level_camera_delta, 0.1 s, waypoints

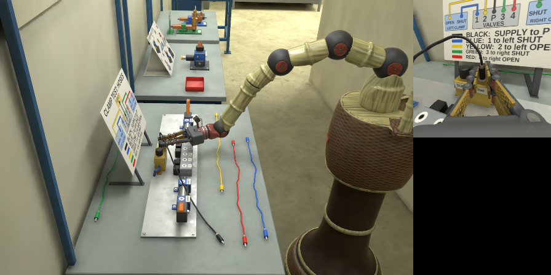R -170 918 1377, -94 7 -34, -34 1 94, 14. Base. Camera 1880, 1 54 84, 100 -3 0

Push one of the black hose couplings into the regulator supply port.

R500502500501500497486 B500500500
